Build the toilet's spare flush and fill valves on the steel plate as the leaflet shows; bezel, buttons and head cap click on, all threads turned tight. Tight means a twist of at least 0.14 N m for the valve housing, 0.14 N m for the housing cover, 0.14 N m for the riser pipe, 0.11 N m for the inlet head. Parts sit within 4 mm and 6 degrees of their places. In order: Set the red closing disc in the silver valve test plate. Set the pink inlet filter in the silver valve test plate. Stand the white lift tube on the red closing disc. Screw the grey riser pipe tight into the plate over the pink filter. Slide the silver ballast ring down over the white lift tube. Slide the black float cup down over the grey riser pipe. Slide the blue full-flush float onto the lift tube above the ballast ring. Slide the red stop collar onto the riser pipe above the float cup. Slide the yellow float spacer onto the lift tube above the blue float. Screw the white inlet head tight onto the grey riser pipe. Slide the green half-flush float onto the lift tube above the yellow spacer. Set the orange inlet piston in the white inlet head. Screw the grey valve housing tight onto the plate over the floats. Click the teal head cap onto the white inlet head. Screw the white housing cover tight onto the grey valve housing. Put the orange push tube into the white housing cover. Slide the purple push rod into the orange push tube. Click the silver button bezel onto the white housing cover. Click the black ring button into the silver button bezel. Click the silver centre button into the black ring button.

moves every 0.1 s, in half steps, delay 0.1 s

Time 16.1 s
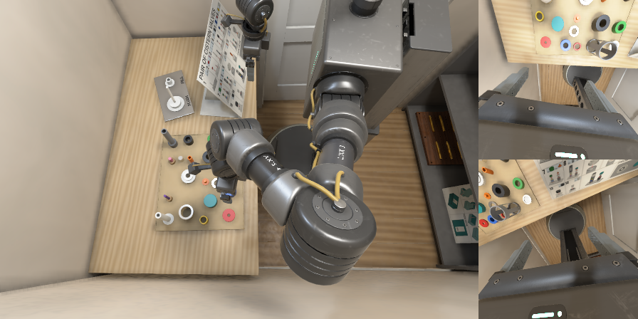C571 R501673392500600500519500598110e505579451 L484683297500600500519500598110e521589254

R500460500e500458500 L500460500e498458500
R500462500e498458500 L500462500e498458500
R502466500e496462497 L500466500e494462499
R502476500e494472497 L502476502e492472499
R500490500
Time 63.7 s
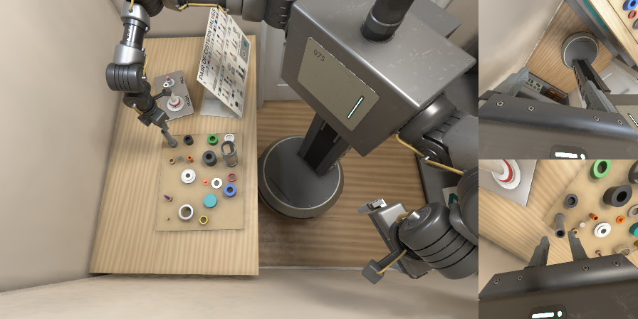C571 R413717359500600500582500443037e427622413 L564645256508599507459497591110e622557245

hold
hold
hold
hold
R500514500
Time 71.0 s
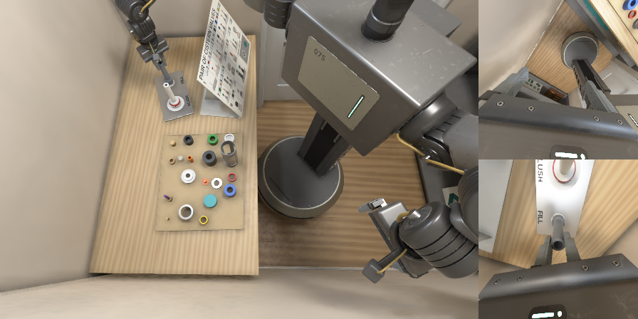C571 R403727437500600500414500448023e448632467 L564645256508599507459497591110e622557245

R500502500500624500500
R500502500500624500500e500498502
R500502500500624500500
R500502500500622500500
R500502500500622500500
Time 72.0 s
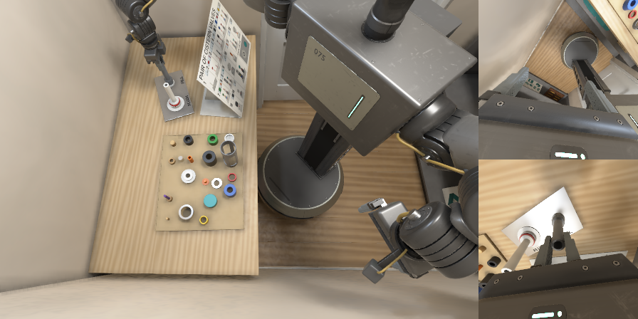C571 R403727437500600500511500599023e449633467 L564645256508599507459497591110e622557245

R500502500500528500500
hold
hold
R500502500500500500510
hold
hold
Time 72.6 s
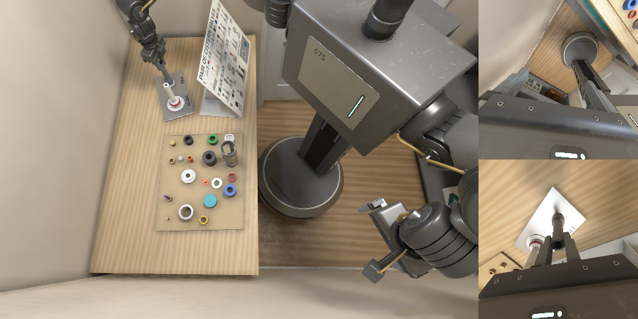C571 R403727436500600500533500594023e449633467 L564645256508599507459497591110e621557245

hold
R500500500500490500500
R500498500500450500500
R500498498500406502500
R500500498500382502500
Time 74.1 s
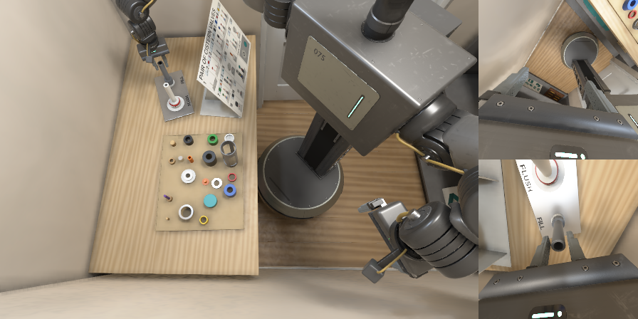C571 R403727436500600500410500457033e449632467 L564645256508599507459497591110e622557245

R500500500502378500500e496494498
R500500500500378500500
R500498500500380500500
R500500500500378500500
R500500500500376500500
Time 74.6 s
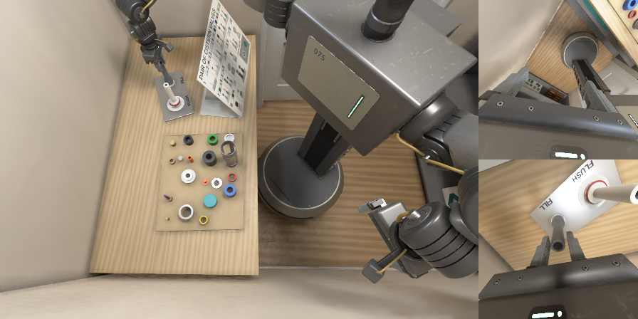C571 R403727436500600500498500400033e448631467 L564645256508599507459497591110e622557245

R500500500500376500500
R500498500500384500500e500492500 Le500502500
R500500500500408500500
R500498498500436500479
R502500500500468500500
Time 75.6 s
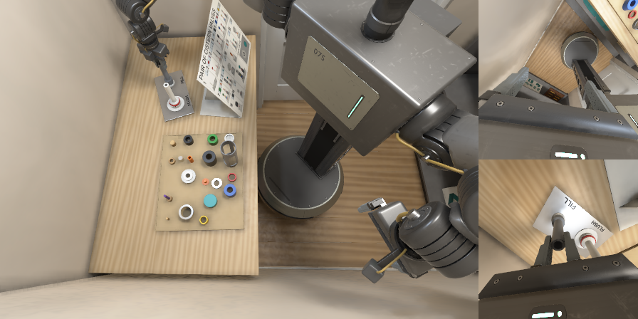C571 R403727436499600500591501458023e448631467 L564645256508599507459497591110e622557245

R502500500500612500500
R502500500500616500500
R502500500498618500500
R502500500498620500500
R502500500500618500500
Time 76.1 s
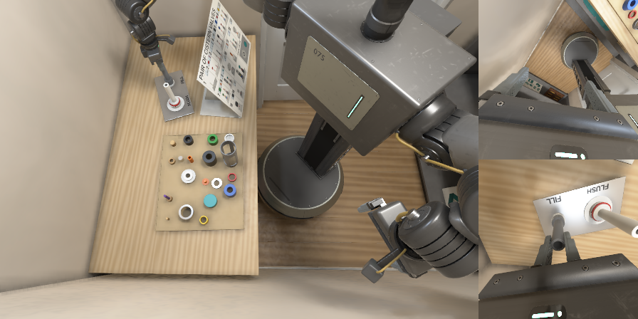C571 R403727437500600500520500402023e448631467 L564645256508599507459497591110e622557245

R502500500500618500500e498498500
R502500498500618500500
R502500498500618500500
R502500498500618500500
R502500498500616500500
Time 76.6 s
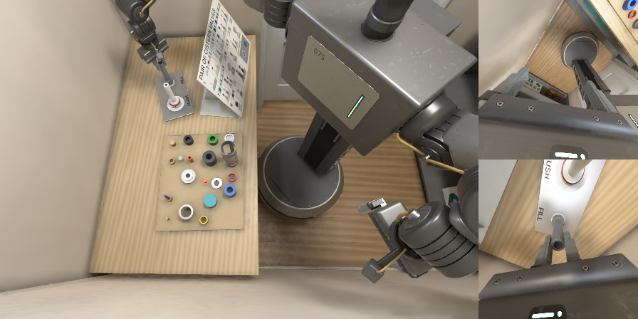C571 R403727437500600500424500435023e448632467 L564645256508599507459497591110e621557245

R502500498500616500500
R502500498500620500500
R500500498500618500500
R500500498500618500500e498496500
R500500498500618502500
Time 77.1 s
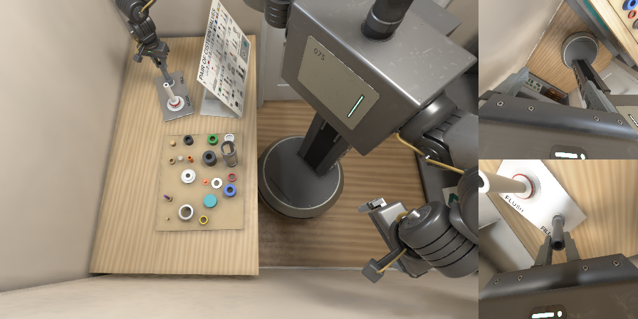C571 R403727437500600500406500534023e449633467 L564645256508599507459497591110e621557245

R500500498500616502500
R500500498500618502500
R500500498500618502500
R500500498500616502500
R498500500500608502500
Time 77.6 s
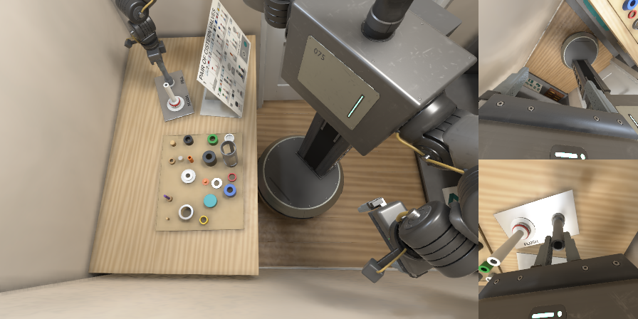C571 R403727437500600500484500599023e449633467 L564645256508599507459497591110e622557245

R498500500500570502500
hold
hold
hold
R498500500500500502510
hold
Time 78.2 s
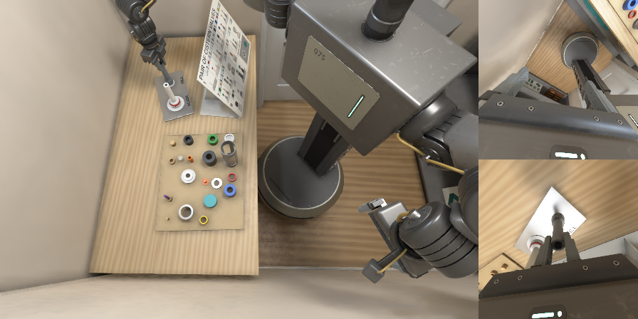C571 R403727436500600500535500594023e449633467 L564645256508599507459497591110e622557245

hold
hold
R502500500500500500500
R502500500
R500500500500474500500
R500500500500426500500
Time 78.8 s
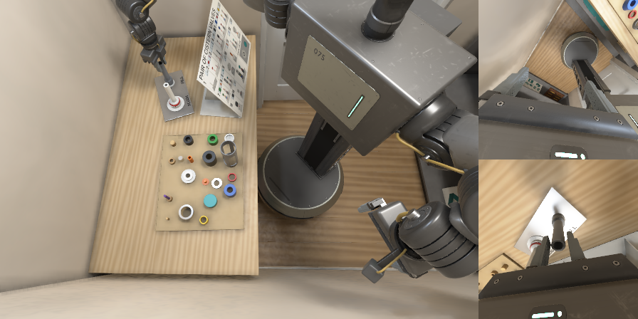C571 R403727436500600500535500594033e449633467 L564645256508599507459497591110e622557245

R500500498500390500500
R500500500500378500500
R500500500500376500500
R500500500500376500500
R500500500502376500500
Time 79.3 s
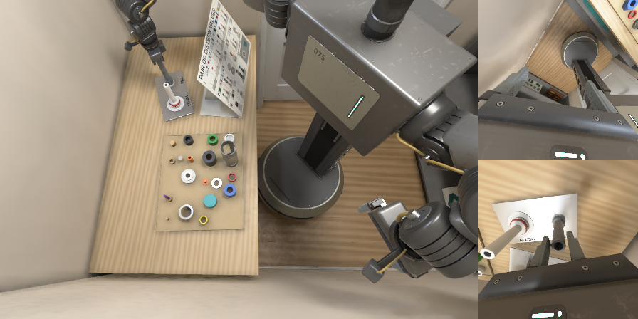C571 R403727436500600500449500586033e449633467 L564645256508599507459497591110e622557245

R500500500502378500500
R500500500500376500500
R500500500500376500500e500490502
R500498500500376500500
R500498498500378500500
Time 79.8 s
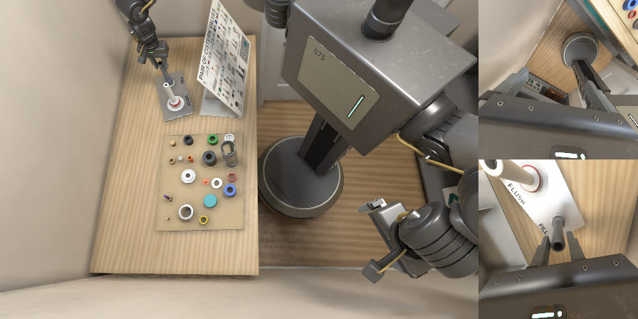C571 R403728437500600500400500491033e449633467 L564645256508599507459497591110e622557245

R502500500500376500500
R500500500500378500500
R500500502500378500500
R500500500500378500500
R500500500500376500500
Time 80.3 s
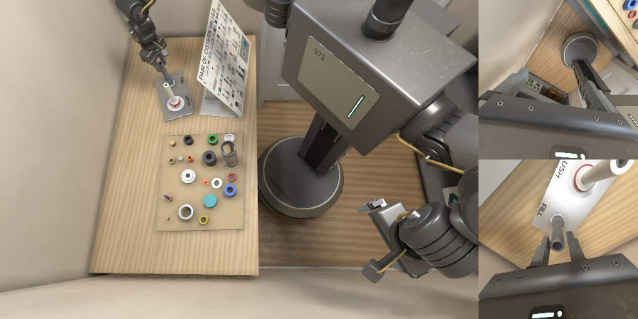C571 R403727436500600500464500407033e448633467 L564645256508599507459497591110e622557245

R500498500500376500500
R500498500500378500500
R500500500500378500500e498494500
R502500500500394500500
R500500500500422500500
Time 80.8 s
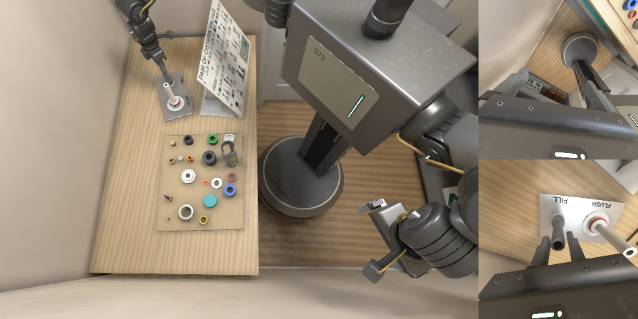C571 R403727436500600500568500427033e448632467 L564645256508599507459497591110e621557245

R500500500500454500479
hold
R500500500498496500500
hold
R500500500500526500500
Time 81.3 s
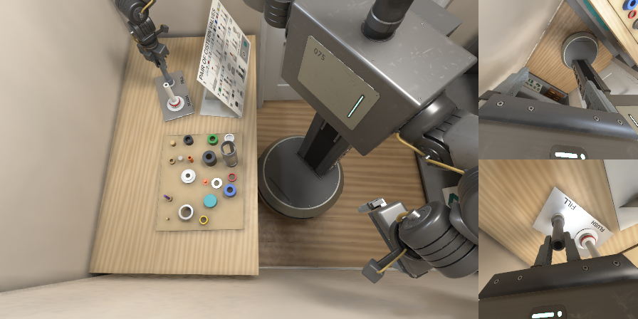C571 R403727436500600500591500459023e448632467 L564645256508599507459497591110e621557245

R500500500500570500500
R500500500500602500500
R502500500500614500500
R502500500500616500500
R502500500500618500500e498496502
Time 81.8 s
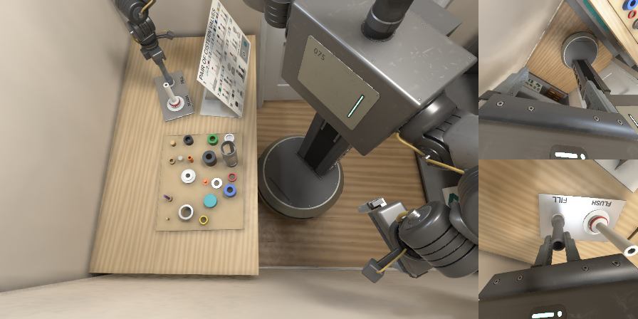C571 R403728436500600500549500413023e448633467 L564645256508599507459497591110e621557245

R502500500500616500500
R502500498500616500500
R502500498500616500500
R502500498500616500500
R502500498500616500500
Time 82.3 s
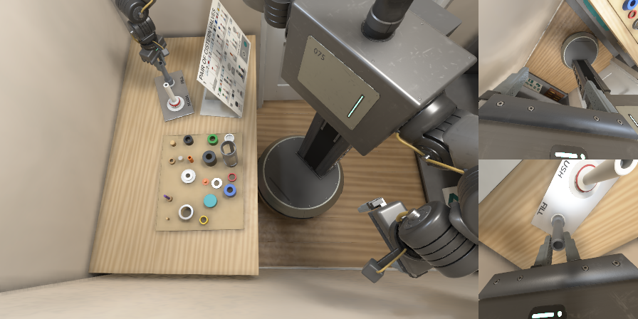C571 R403728437500600500447500415023e448633467 L564645256508599507459497591110e621557245

R502500498500616500500
R500500498500616500500
R500500496500616500500
R500500496500616500500
R500500496500616500500e498496500
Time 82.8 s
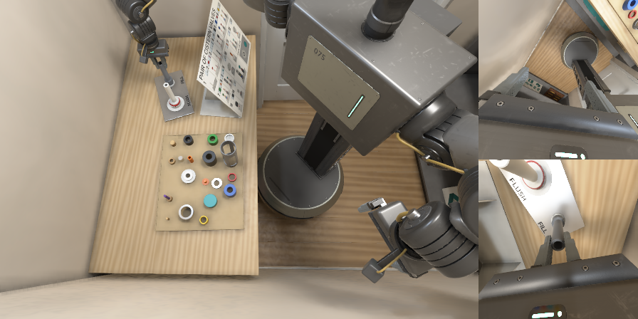C571 R403728437500600500400500504023e449633467 L564645256508599507459497591110e621557245

R500500496500616500500
R498500498500616500500
R498500498500616500500
R498500498500616500500
R498500498500616500500
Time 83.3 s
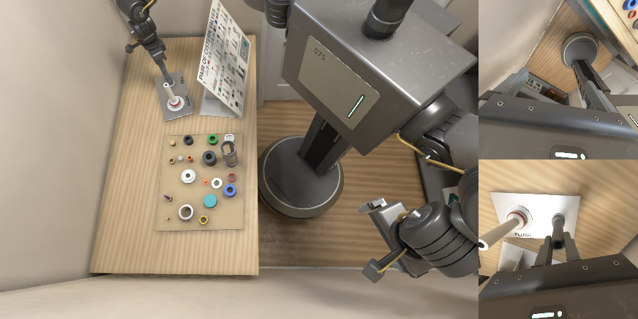C571 R403728437500600500454500589023e449633467 L564645256508599507459497591110e621557245

R498500498500618500500
R498500498500592500500
R498500498500546500500
R498500500500512500500
hold
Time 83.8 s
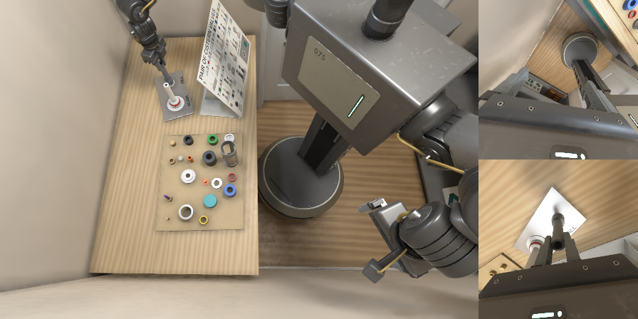C571 R403728436500600500535500594023e449634467 L564645256508599507459497591110e622557245

hold
R498500500500500500510
hold
hold
hold
R500498500500474500500
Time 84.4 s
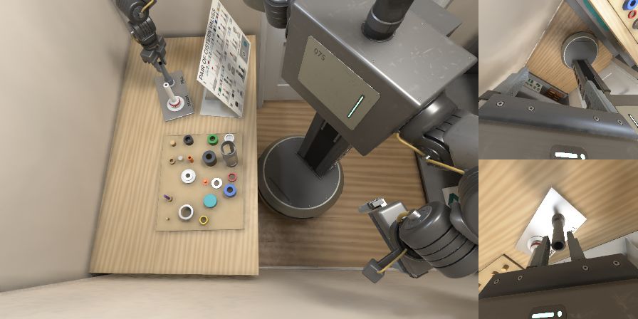C571 R403728436500600500536500593033e449634467 L564645256508599507459497591110e622557245

R500498498500428500500e498492500
R500500498500396500500
R500500498500384500500
R502500502500380500500
R500500502500382500500
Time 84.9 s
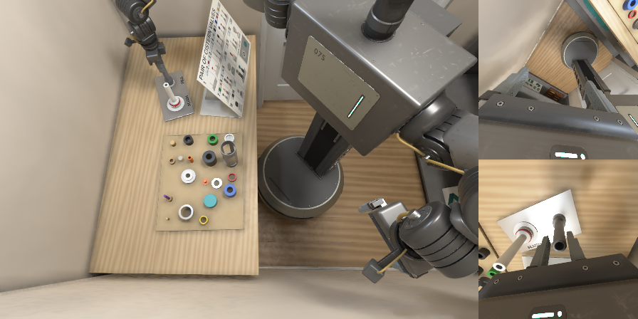C571 R403728436500600500472500596033e449633467 L564645256508599507459497591110e622557245

R500500500500384500500
R500500500502384500500
R500500500500382500500
R500500498500382500500
R500498500500382500500e498492500
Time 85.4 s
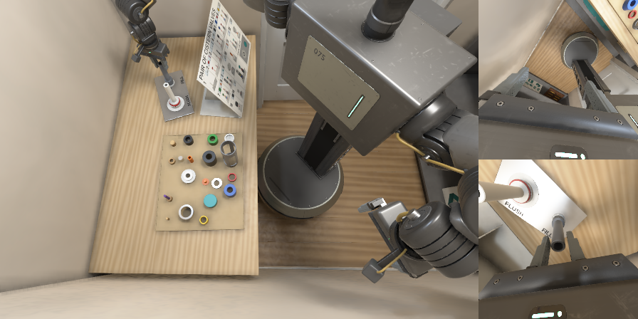C571 R403728436500600500403500522033e448634467 L564645256508599507459497591110e622557245

R500498500500382500500
R500500500500382500500
R502502500500382500500
R500500500500382502500
R500498500500382502500
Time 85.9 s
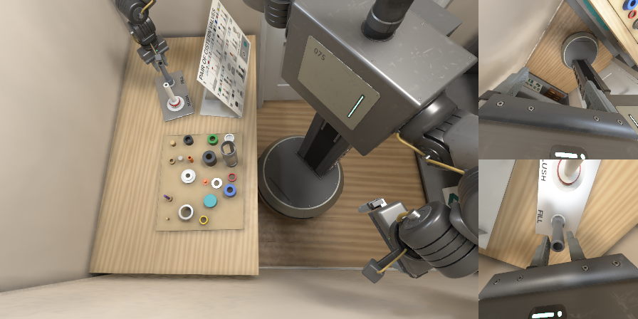C571 R403728436500600500434500425033e448633467 L564645256508599507459497591110e621557245

R500498502500384500500
R500500500500382500500
R500500500500382500500
R500500500500382500500e496494500
R500500500500398500500
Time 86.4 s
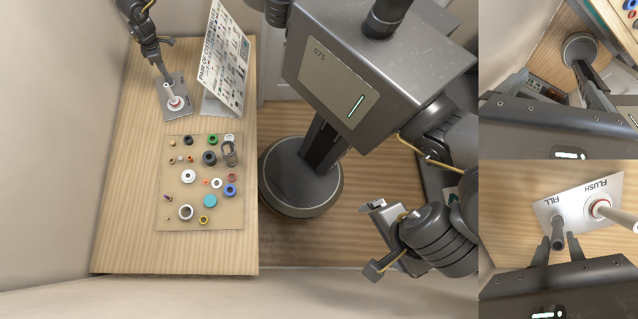C571 R403728436500600500534500406033e448633467 L564645256508599507459497591110e621557245

R500500498500424500500
R502500500500454500479
R500498500500480500500
hold
hold
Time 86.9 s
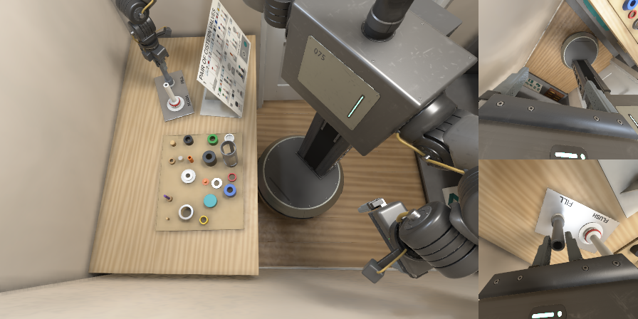C571 R403728436500600500581500441024e448632467 L564645256508599507459497591110e621557245

hold
hold
R500500500500528500500
R500500500500574500500
R500500500500610500500
R500500500500620500500
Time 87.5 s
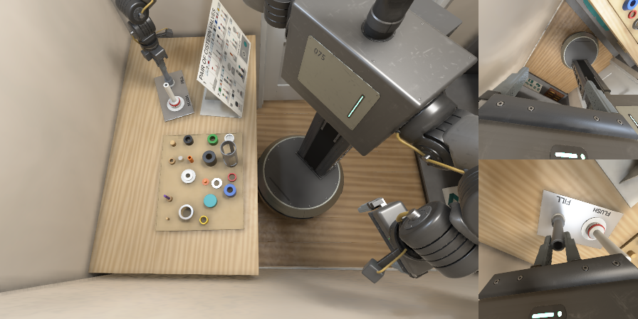C571 R403728436500600500564500423023e448632467 L564645256508599507459497591110e621557245

R500500498500624500500
R502500498500624500500
R502500498500624500500e500496502
R500500498500624500500
R500500498500622500500
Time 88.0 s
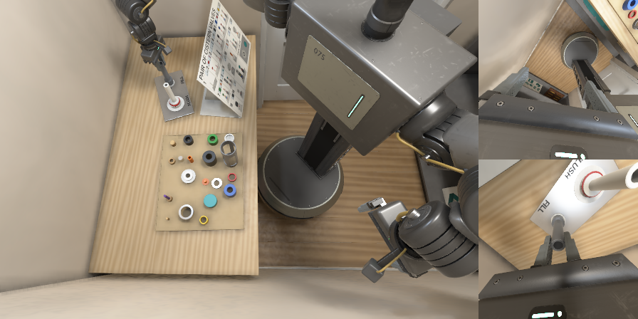C571 R403728437500600500460500408023e448633467 L564645256508599507459497591110e621557245

R500500498500624500500
R500500498500624500500
R500500496500624500500
R500500496500624500500
R500500496500624500500
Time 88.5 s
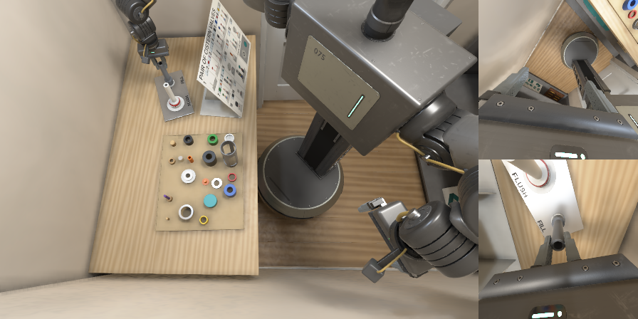C571 R403728437500600500400500496023e449633467 L564645256508599507459497591110e621557245

R500500496500624500500e498496500
R498500496500624500500
R498500496500624500500
R498500498500622500500
R498500498500614500500
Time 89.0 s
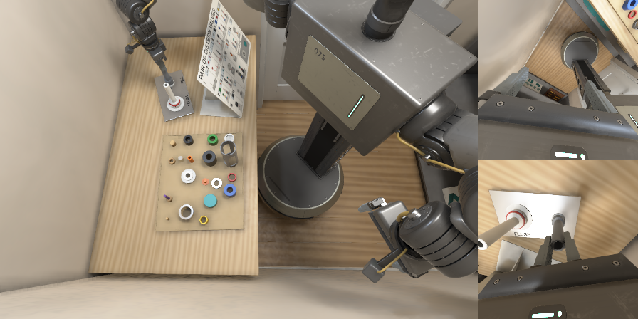C571 R403728437500600500453500588023e449633467 L564645256508599507459497591110e621557245

R498500498500594500500
R498500498500574500500
R498500498500556500500
R498500498500536500500
R498500498500516500500
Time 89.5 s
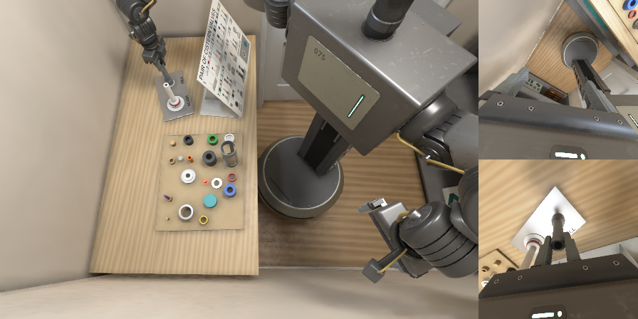C571 R403728436500600500529500596023e449634467 L564645256508599507459497591110e622557245

hold
hold
R498500498500500500513
hold
hold
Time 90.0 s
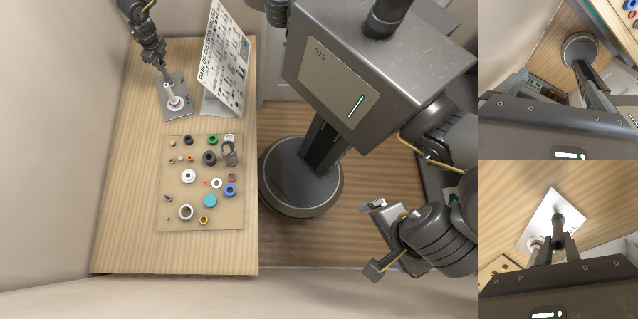C571 R403728436500600500536500593028e449634467 L564645256508599507459497591110e622557245

hold
R500496502
R502480502
R502462500
R500444500
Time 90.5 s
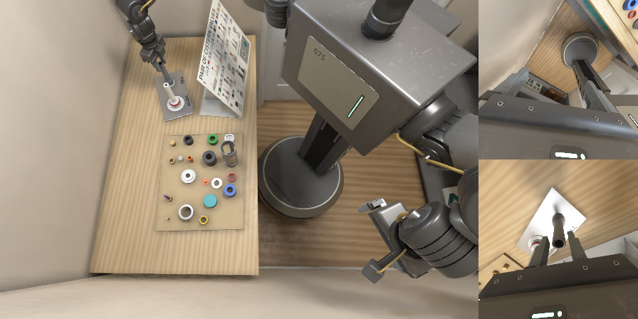C571 R403725436500600500536500593036e449634467 L564645256508599507459497591110e622557245

R502436498500500500522
R508446484
R519464462
R531482434500490498500
R543494413500478494500e474494472
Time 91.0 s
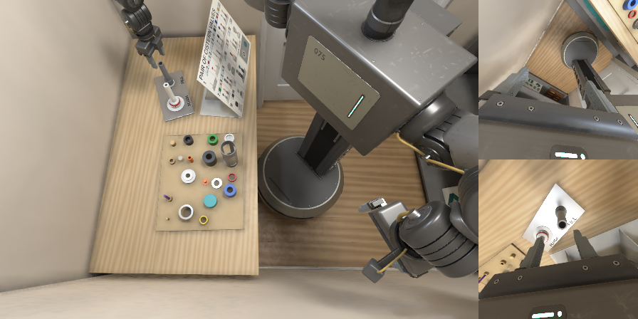C571 R406713431500600500535500594058e450631469 L564645256508599507459497591110e621557245

R549504401498464492500e467494460 Le498498498
R551508397498456490500e459492449
R553512399498448486500e455484437
R551512403498442486500e451476421 Le504502502
R551514403500438486500e449468409
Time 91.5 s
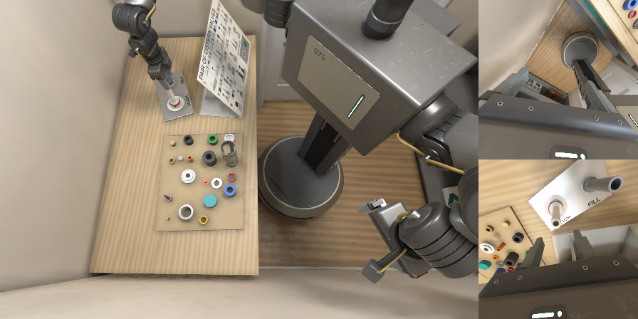C571 R418714405508600500498500600058e441629457 L564645256508599507459497591110e621557245

R553516403502434484500e450470387
R551518405506430484500e452478373
R549520407508428484500e458490365
R549518407508426486500e468494358
R549522407510426488500e480490338
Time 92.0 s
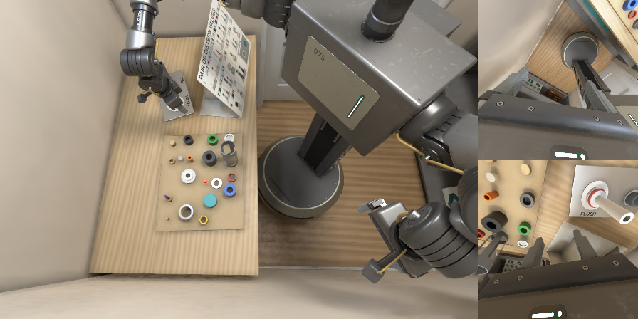C571 R432719381518597514440499580058e429623428 L564645256508599507459497591110e622557245

R547522409512426490500e494492330
R543522411514426490500e510500328
R543524411516426492500
R543526407516428496500
R543528409514430498500e558518339
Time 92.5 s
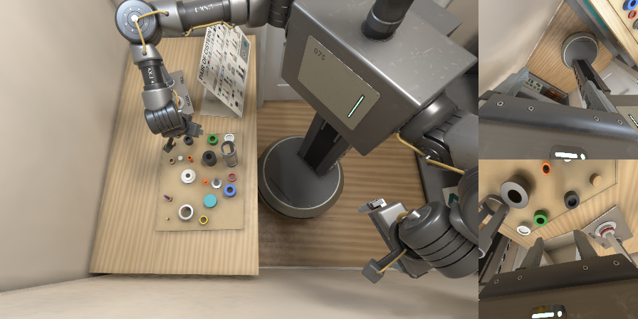C571 R443725357509593536403500524058e429623383 L564645256508599507459497591110e621557245

R541528409514432498500e578508339
R539530409514438502500e590510349
R539532405512442504500
R539538409510448504500
R537542411508454504500
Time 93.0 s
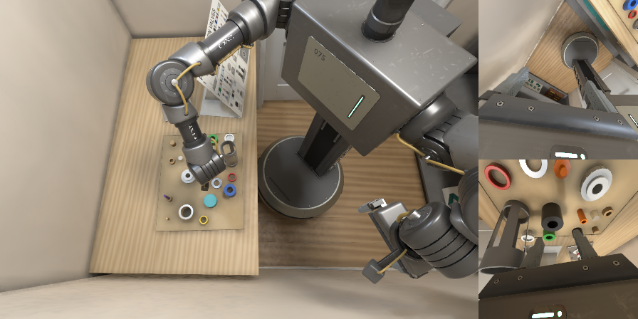C571 R454733332484587546406500467058e450628343 L564645256508599507459497591110e621557245

R533546420506464504500
R529548434504476504500
R519542458502488502500
R508532480
R500518494
